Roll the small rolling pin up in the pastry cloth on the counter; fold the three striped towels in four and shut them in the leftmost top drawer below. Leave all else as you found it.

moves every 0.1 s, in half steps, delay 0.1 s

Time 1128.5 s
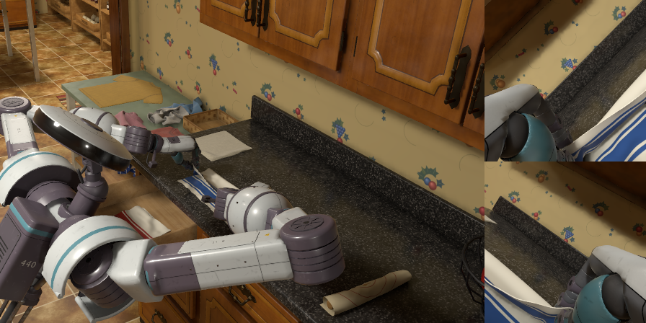C529 R530747618528588537553453571000t523550654i531563655m508560654e544673478 L471747692535586537419547467000t520452654i530437655m506441653e320708694

R482522487501500498500 L481524489495506496500
R484520488502500497500 L481522489495506496500
R484522488505500496500 L484518488498504496500
R486520489506500495500 L486514492499502494500
R490512493 L492510494
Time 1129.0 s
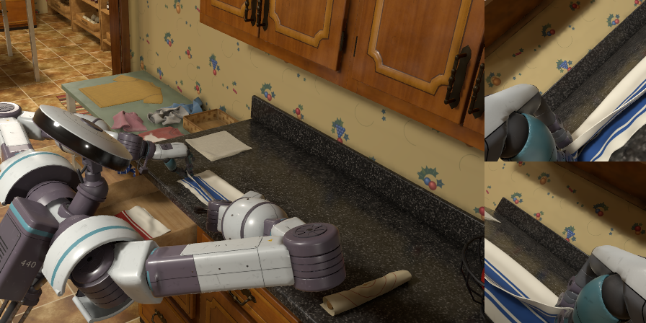C529 R525753614530587540552450569000t523550654i531563655m508560654e546678478 L467752689539586533419549469000t520452654i530437655m506441653e312712690

hold
hold
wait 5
R501500498 L499500502
R504500495t503534485i497476489 L498500503t506466485i498524489
R504498495t502523490i498485493m498497496 L498498503t504477490i499515493m500501497
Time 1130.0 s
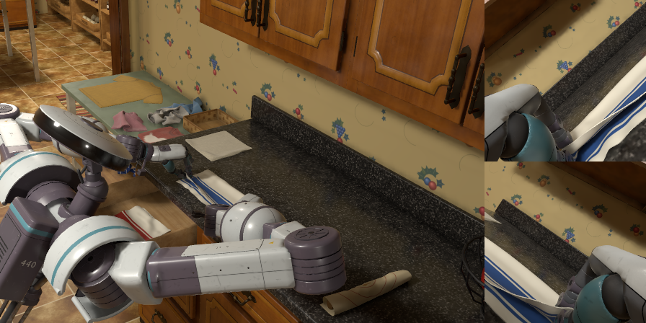C529 R524754614531586541551449569000t523550654i531563655m508560654e546680478 L466753689540586532419550469000t520452654i530437655m506441653e310713689

R501496498t500502497i499504499m498511500 L499496502t503497497i499497498m500488500
R500496500t499487500i499516500m498516500 Lt502512500i499484500m500479502
R499496502t499483501i499513499m500516501 L500496500t501516501i498481501m500481502
Rt500483501i500515499m500514501 Lt501516501i499484500m500487501
R500498500t500493500i500506500m500507501 L500498500t500506500i500495499m500496499
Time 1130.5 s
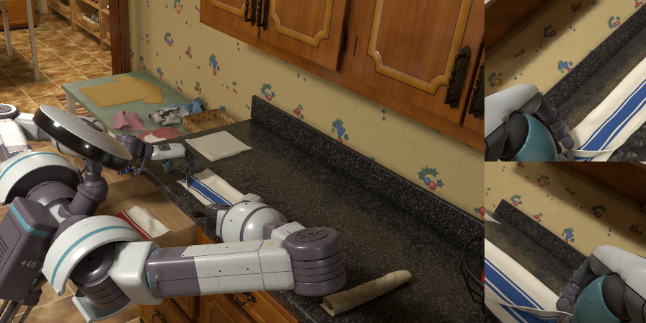C529 R525753613531586541551449569008t522544653i530573655m506572654e546679477 L466753689540586532419550469009t521456652i530428655m506426654e310713689

Rt500499500 L500500500501500498500t500501500m500499500
hold
hold
Rt500501500
R501500498 L499500502
R502498487499498502500 L490498503497502500500
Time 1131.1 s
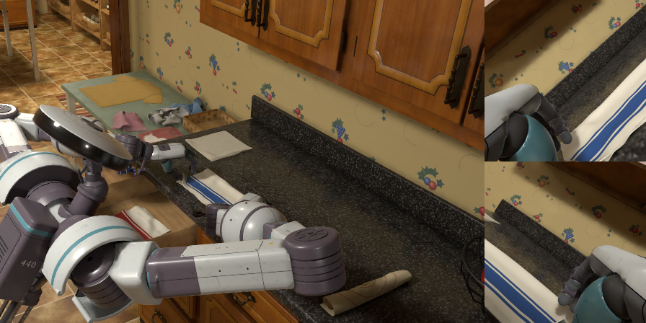C529 R525753613531586541551449569027t521534653i530582655m506582655e546679477 L466752689541585533419551469028t521466653i530418654m506418655e309713689

R503496475498496503500 L482494504494504501500
R505494464498494503500 L475490507493506500500
R506492462495494504500 L474490508493508500500
R509490462495494504500 L474490508493508500500
R511488461494492505500 L478490509492508501500
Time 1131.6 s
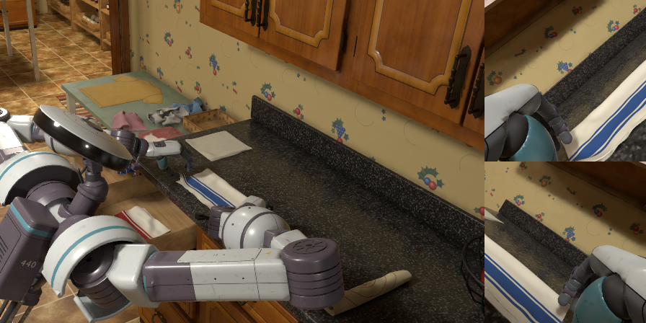C529 R526752607528587540550452572027t521535653i530582655m506582655e543679466 L462751690542587527418549470027t521466653i530418654m506418655e303716685

R516486462494492505500 L484488508492510501500
R522482464495494504500t500499500i500501500m500501500 L492484504493510502500t500502500i500499501m500498500
R525482466495496504500 L496484502496512502500
R524480468495498504500 L500482503498512503500i500499500
R524476468496498502500t500498500i500501500m500501500 L500482503498512506500t500502500i500498500m500498500
